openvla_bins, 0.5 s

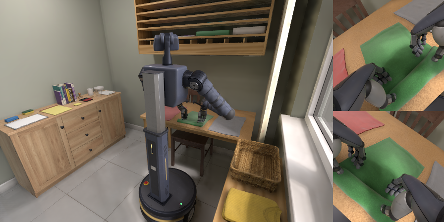R 305 97 1604, -27 95 17, 31 -8 95, 33, tips 15 22 124, 21 70 126, 4 70 126, -12 73 122, -28 74 110. L 176 73 1670, 0 100 2, -64 2 -77, 34, tips 15 -23 125, 21 -71 126, 4 -73 125, -13 -74 122, -28 -71 110. Base. Camera 788, -3 -92 -39

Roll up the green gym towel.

127 123 128 165 136 111 106 128 129 128 128 127 128 128 131 127 128 128 128 128 128 128 132 122 127 163 134 105 106 128 128 128 128 128 128 128 128 128 128 128 128 128 124 128 128 128 128
